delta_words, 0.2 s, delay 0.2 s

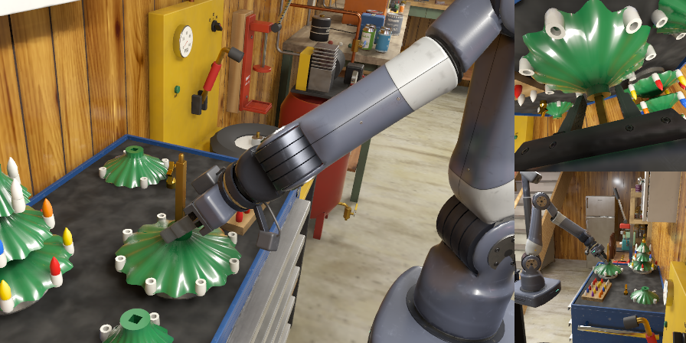R -80 432 635, -65 71 28, -40 -1 -92, 50. Base. Camera 529, 4 46 89, 100 -9 0

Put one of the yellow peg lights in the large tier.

R right 27 up 17 away 3 tipnear 2 tipright 4 close 3 B500500500
